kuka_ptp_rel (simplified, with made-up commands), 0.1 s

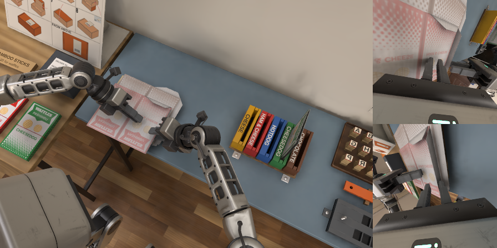R joints 90 22 -92 80 -51 56 -147, 467 70 53, -16 72 -67, 14 -66 -74, 21. L joints 75 61 -74 104 110 -59 49, 471 156 43, 18 -67 -72, 16 -71 69, 11. Torso joints 195. Base. Camera 254 -224 906, 32 26 -91, 63 -77 0

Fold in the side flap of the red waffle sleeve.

R: PTP_REL {A1 -0.20, A2 -0.92, A3 0.22, A4 -1.48, A5 0.12, A6 0.53, A7 -0.60}
R: GRIP(16.2)
L: GRIP(13.0)
